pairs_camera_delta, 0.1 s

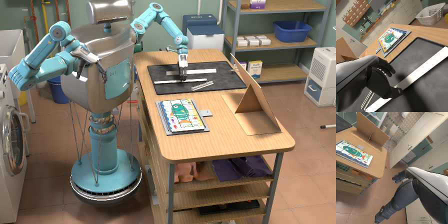R -317 -142 1555, -2 86 52, 98 12 -16, 96, tips 15 -12 123, 21 106 124, 4 106 125. L 84 -213 2295, -2 86 51, -20 -51 84, 46, tips 15 -17 125, 23 -77 125, 7 -77 125. Base. Camera 1050, 2 -86 -52

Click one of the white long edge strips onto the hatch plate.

R: position x=+0 y=+0 z=+0 thumb thumb_x=+0 thumb_y=+0 thumb_z=+0 index index_x=+0 index_y=+0 index_z=+0 middle middle_x=+0 middle_y=+0 middle_z=+0 | L: position x=-3 y=+5 z=+13 rotation rx=-0.1 ry=+1.8 rz=+1.0 grip=+1 thumb thumb_x=+0 thumb_y=+0 thumb_z=+0 index index_x=+0 index_y=+0 index_z=+0 middle middle_x=+0 middle_y=+0 middle_z=+0
